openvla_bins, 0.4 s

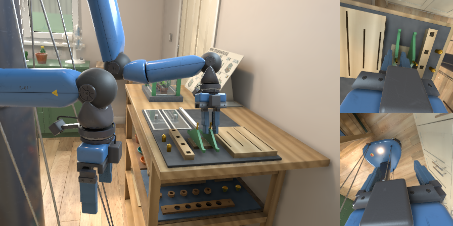R -152 165 551, -8 94 33, -5 33 -94, 94. L 136 57 871, 0 100 0, -97 0 -26, 24. Base. Camera 393, 8 -94 -33

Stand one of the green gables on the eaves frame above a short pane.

128 128 128 128 128 128 255 128 132 128 128 128 128 66 128 128 128
